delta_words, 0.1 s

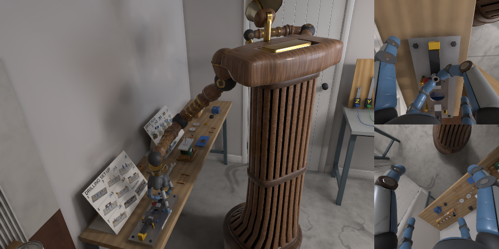R 423 664 2076, 1 100 0, -94 1 33, 195, tips 0 -110 179, 109 0 179, 0 109 179, -109 0 179. L -248 1124 1249, 0 100 0, 92 0 39, 16, tips 0 17 162, 121 0 175, -1 -18 163, -122 0 175. Base. Camera 1195, -4 46 89, 100 8 0

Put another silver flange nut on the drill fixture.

R right 0 L right 1 down 1 away 1 cw 9 close 15t500498499i500500500m501506496r500500500 B500500500
